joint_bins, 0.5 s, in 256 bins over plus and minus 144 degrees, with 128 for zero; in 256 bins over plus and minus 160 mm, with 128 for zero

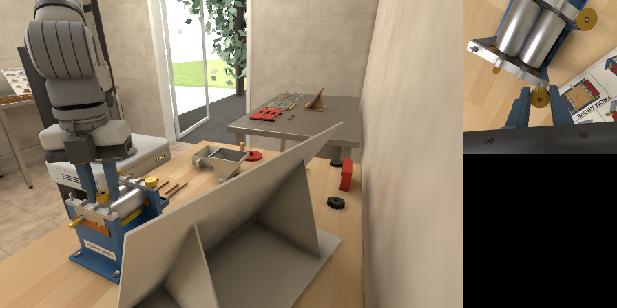R joints 41 20 105 0 55 -165, 438 -324 1025, 0 0 -100, 82 57 0, 24. Torso joints 498. Base. Camera 786 -554 1245, -39 83 -39, 91 41 -2

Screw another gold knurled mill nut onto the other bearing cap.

128 129 129 128 127 128 1 128 128 128 128
